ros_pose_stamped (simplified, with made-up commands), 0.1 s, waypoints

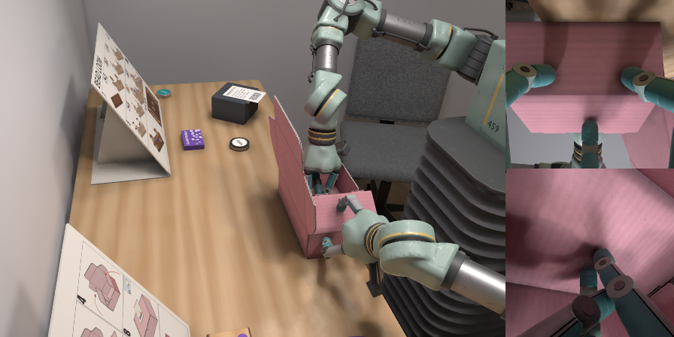R 495 -59 23, 5 25 -97, 3 97 25, 27, tips 0 34 130, 8 9 154, -17 8 155. L 495 85 75, -2 -82 -58, 87 27 -41, 68, tips 0 40 146, 38 -21 146, -36 -20 146. Base. Camera 850 680 675, -21 -79 -57, -97 23 4
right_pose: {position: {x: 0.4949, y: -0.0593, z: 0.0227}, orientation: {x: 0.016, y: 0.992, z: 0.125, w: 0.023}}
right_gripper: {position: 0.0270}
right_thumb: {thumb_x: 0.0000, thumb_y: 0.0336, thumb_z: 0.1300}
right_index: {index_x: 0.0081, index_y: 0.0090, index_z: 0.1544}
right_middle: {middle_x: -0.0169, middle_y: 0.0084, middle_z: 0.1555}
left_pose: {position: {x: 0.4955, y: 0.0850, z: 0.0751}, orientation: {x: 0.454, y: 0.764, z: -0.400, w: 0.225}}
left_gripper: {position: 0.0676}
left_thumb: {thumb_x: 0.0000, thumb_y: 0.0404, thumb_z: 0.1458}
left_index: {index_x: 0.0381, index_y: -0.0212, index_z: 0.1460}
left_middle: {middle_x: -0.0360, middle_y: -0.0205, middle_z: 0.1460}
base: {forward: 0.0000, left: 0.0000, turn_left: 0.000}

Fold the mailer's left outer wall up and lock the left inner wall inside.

right_pose: {position: {x: 0.4875, y: -0.0579, z: 0.0071}, orientation: {x: 0.016, y: 0.993, z: 0.118, w: -0.007}}
right_gripper: {position: 0.0272}
right_thumb: {thumb_x: 0.0000, thumb_y: 0.0333, thumb_z: 0.1304}
right_index: {index_x: 0.0130, index_y: 0.0128, index_z: 0.1550}
right_middle: {middle_x: -0.0099, middle_y: 0.0144, middle_z: 0.1545}
left_pose: {position: {x: 0.4967, y: 0.0811, z: 0.0701}, orientation: {x: 0.470, y: 0.791, z: -0.341, w: 0.192}}
left_gripper: {position: 0.0742}
left_thumb: {thumb_x: 0.0000, thumb_y: 0.0454, thumb_z: 0.1463}
left_index: {index_x: 0.0389, index_y: -0.0224, index_z: 0.1465}
left_middle: {middle_x: -0.0393, middle_y: -0.0233, middle_z: 0.1464}
base: {forward: 0.0002, left: -0.0004, turn_left: -0.001}
